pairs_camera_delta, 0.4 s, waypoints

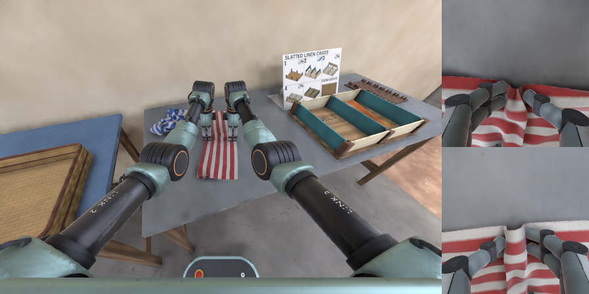R 55 -56 735, 0 68 74, -1 74 -68, 26, tips 0 -21 145, 12 21 146, -12 22 146. L -64 -57 736, 0 68 74, -1 -74 68, 22, tips 0 20 144, 12 -19 146, -12 -20 145. Base. Head 0 48. Camera 527, 0 -67 -74

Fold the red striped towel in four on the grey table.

R: position x=+0 y=+1 z=+2 rotation rx=-0.5 ry=+0.0 rz=+0.0 grip=-26 thumb thumb_x=+0 thumb_y=+26 thumb_z=-10 index index_x=+0 index_y=-21 index_z=-7 middle middle_x=+0 middle_y=-21 middle_z=-6 | L: position x=+0 y=+2 z=+2 rotation rx=+0.4 ry=-0.1 rz=-0.1 grip=-22 thumb thumb_x=+0 thumb_y=-20 thumb_z=-7 index index_x=+0 index_y=+17 index_z=-5 middle middle_x=+0 middle_y=+18 middle_z=-4 | base forward=+0 left=+1 turn_left=+0.0
